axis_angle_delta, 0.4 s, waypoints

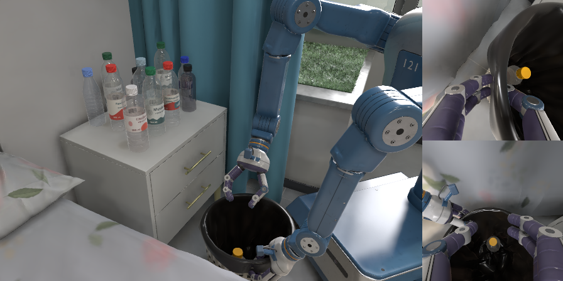R 567 -90 418, 52 53 -67, 72 -70 0, 48, tips 0 -33 145, 12 32 147, -12 32 147. L 562 33 259, 39 -36 -85, -28 -92 26, 1, tips 0 10 147, 12 -7 147, -12 -9 147. Camera 858 545 1045, -26 -81 -53, -95 30 0

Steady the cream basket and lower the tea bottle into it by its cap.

right position: 0.0 0.0 0.0; rotation: 0.58 -0.64 0.51 0.1; gripper: 4.8; thumb: 0.0 0.0 0.0; index: 0.0 0.0 0.0; middle: 0.0 0.0 0.0
left position: 0.0 0.0 0.0; rotation: -0.68 -0.69 0.23 0.1; gripper: 4.3; thumb: 0.0 2.1 -0.2; index: 0.0 -2.3 -0.1; middle: 0.0 -2.1 -0.1
